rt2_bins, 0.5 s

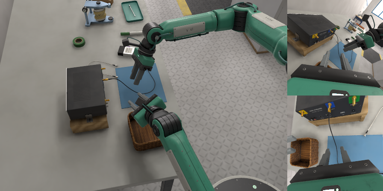R 555 -521 92, 40 34 -85, 27 -93 -25, 36. L 562 -381 138, 40 -83 -40, -82 -52 26, 36. Camera 593 181 907, -6 -60 -80, -99 11 0

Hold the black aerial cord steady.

0 129 129 126 128 128 128 173 129 126 127 128 128 131 172
